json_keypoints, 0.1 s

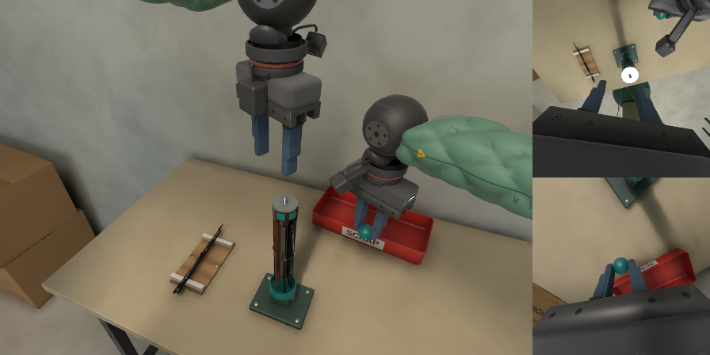R 730 -43 902, -1 0 -100, 28 96 0, 25. L 602 79 1086, 0 1 -100, -31 -95 -1, 52. Camera 295 -122 1322, 65 46 -60, 57 -82 -2
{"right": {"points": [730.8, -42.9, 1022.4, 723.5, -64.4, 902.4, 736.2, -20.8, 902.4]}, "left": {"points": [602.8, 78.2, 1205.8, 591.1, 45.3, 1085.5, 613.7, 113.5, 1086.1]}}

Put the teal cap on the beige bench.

{"right": {"points": [739.0, -37.7, 964.2, 732.2, -45.7, 844.2, 745.3, -30.2, 844.1]}, "left": {"points": [601.3, 60.9, 1181.7, 589.6, 27.5, 1061.5, 612.6, 95.6, 1061.9]}}
